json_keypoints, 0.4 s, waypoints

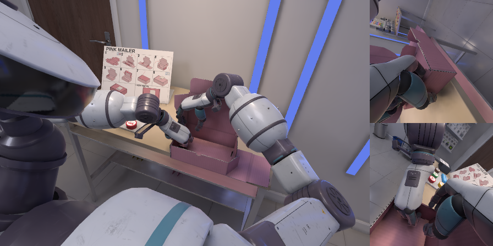R 737 -1 914, 8 6 -99, 5 100 7, 46, tips 21 24 153, 30 91 155, 6 91 155. L 710 36 833, 56 16 -81, -8 99 14, 4, tips 22 -46 152, 29 -70 153, 6 -70 153. Base. Camera 43 -249 1445, 76 30 -58, 39 -92 4
{"right": {"points": [726.6, -8.3, 1033.6, 735.0, -33.6, 912.1, 738.2, 32.5, 916.6], "thumb": [21.2, 24.5, 153.0], "index": [29.6, 91.1, 154.7], "middle": [6.1, 91.1, 154.9]}, "left": {"points": [643.4, 16.8, 930.5, 709.3, 48.3, 834.6, 711.2, 24.6, 831.1], "thumb": [21.6, -45.8, 152.1], "index": [29.5, -70.1, 153.4], "middle": [6.5, -70.4, 153.4]}, "base": [0.0, 0.0, 0.000]}

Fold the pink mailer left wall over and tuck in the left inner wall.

{"right": {"points": [726.0, -4.1, 1030.1, 735.2, -29.0, 908.5, 738.4, 37.0, 913.3], "thumb": [21.4, 24.8, 153.8], "index": [29.5, 91.4, 154.1]}, "left": {"points": [643.1, 16.5, 929.7, 709.6, 46.3, 833.9, 711.2, 26.5, 830.9], "thumb": [25.5, -68.7, 143.2], "index": [29.1, -57.1, 148.5], "middle": [6.7, -64.6, 150.7]}}
